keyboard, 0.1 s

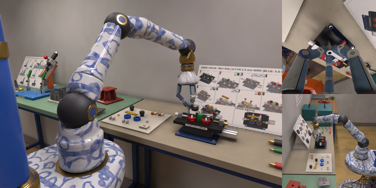R 214 280 851, 5 99 -12, 94 -9 -33, 12, tips 0 -12 146, 13 8 147, -12 7 146. Base. Camera 389, 0 26 97, 100 2 0

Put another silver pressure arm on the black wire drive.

> f3 x11
